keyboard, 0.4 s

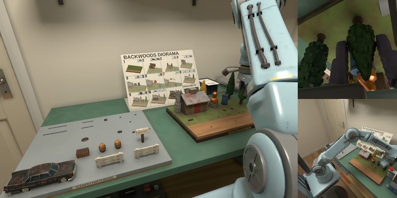R 437 278 726, -7 100 1, 7 1 -100, 34. Base. Camera 370, -1 39 92, 100 3 0

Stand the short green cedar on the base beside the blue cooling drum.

> f5 j1 z10
